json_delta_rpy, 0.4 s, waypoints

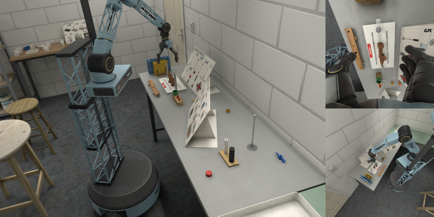R 371 580 218, 0 0 -100, 95 31 0, 130, tips 0 -79 176, 30 77 178, 0 75 178, -30 75 178. Base. Camera 855 -1483 1034, -23 82 -52, 97 21 -11

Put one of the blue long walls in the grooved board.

{"arm": {"position": {"x": -22.2, "y": 37.2, "z": 3.2}, "rotation": {"roll": -1.0, "pitch": -0.8, "yaw": -11.8}, "grip": 0.68, "thumb": {"thumb_x": 0.0, "thumb_y": 11.1, "thumb_z": 0.2}, "index": {"index_x": 0.0, "index_y": -15.7, "index_z": 0.1}, "middle": {"middle_x": 0.0, "middle_y": -17.2, "middle_z": 0.0}, "ring": {"ring_x": 0.0, "ring_y": -17.2, "ring_z": -0.1}}}
